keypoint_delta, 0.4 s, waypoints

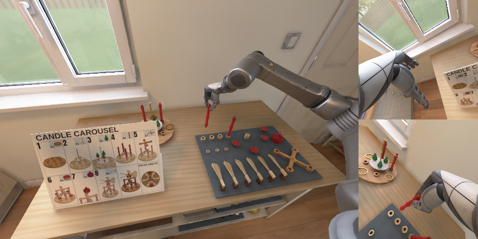R 144 387 535, -1 100 3, -46 -4 89, 5, tips 16 36 134, 17 65 135, 7 48 68, -11 46 60. L -539 161 234, 0 100 0, 41 0 -91, 104, tips 9 10 133, 25 -112 135, 6 -113 135, -11 -113 131. Base. Camera 1388, 0 66 75, 100 0 0

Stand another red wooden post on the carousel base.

R356507506498500505498500494t501510497i502490497m500500500r500499500 L499500500500500499500501499 B500500500
